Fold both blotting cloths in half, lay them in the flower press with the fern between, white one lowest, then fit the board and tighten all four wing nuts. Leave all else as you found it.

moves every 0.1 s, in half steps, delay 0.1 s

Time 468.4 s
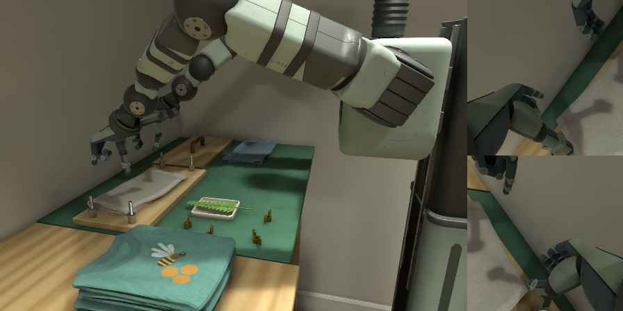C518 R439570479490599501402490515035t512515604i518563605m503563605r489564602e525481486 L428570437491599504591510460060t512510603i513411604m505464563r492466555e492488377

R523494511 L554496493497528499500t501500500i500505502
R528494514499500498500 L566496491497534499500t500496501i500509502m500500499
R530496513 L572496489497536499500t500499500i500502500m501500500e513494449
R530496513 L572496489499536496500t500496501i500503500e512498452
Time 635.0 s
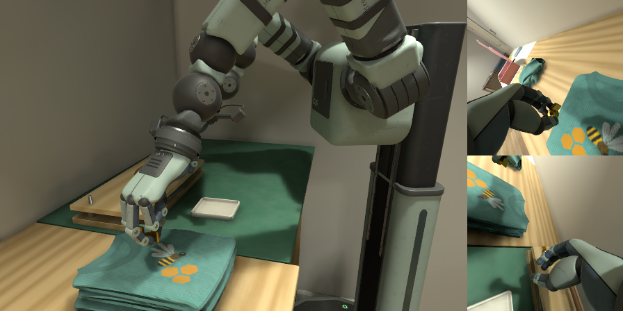C518 R471565424500600501406501465014t512526605i520552605m505552605r492534555e508479488 L466565357501600500559499580007t512472605i521451605m505454604r492464547e524461384

B511506430
B511507426
B511507425
B511506426
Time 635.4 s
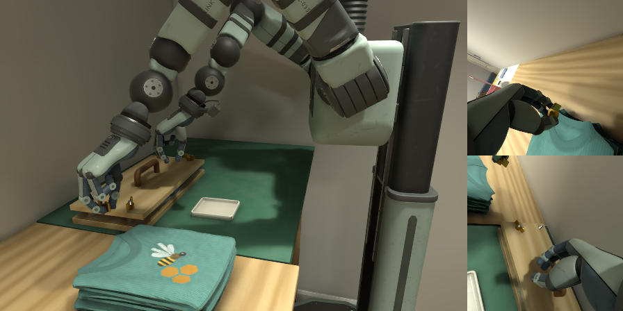C518 R462565447501600501401501486014t512526605i520552605m505552605r492534555e512479502 L442565383501600500575499566007t512472605i521451605m505454604r492464547e504461397

Lt505485495m500503499 B510506430
B509506437
B507505447
B506503459
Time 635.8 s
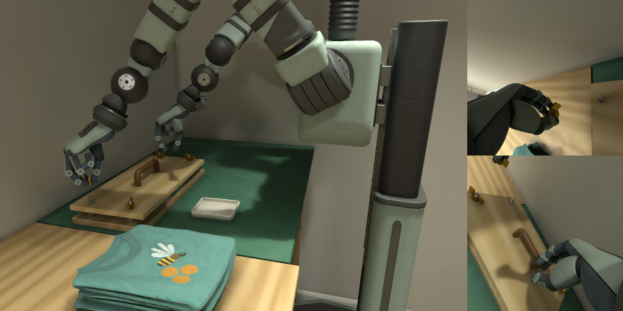C518 R458565468501600500400501505014t512526605i520552605m505552605r492534555e517479512 L426565409501600500587499550007t513472605i521450605m505454604r492464547e490461411

L504498499 B504502472
B502502485
hold
hold
